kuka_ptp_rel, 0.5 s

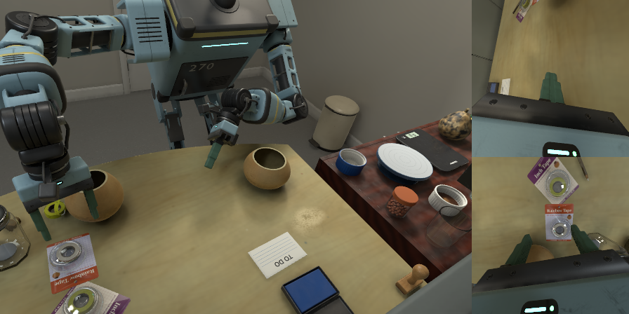R joints -33 119 58 66 -73 73 -11, 600 -546 125, 20 4 -98, 20 -98 0, 78. L joints 81 0 -67 103 21 -71 152, 484 -188 62, 50 -62 -61, -72 9 -69, 0. Torso joints 316. Camera 1047 -499 642, -62 44 -64, 48 87 13

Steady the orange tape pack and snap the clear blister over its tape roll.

END
